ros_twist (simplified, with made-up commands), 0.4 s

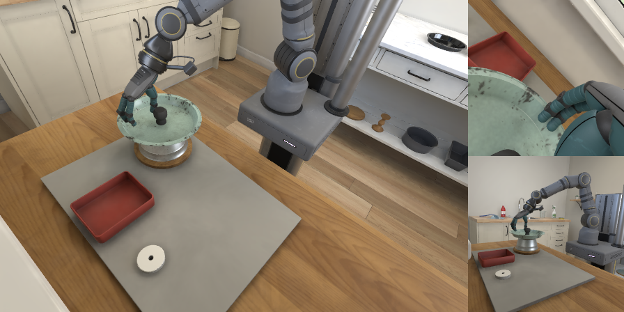R 505 -160 142, 0 0 -100, 100 -9 0, 48, tips 4 7 103, 18 68 106, 4 68 105. Base. Camera 786 279 555, -59 -35 -73, -61 78 12

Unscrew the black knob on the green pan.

twist: {linear: {x: -0.021, y: 0.050, z: 0.000}, angular: {x: 0.00, y: 0.00, z: 0.00}}
gripper: {position: 0.041}
thumb: {thumb_x: 0.016, thumb_y: 0.004, thumb_z: 0.001}
index: {index_x: 0.000, index_y: 0.000, index_z: 0.000}
middle: {middle_x: 0.000, middle_y: 0.000, middle_z: 0.000}
cmd_vel: {linear: {x: 0.000, y: 0.000}, angular: {z: 0.000}}
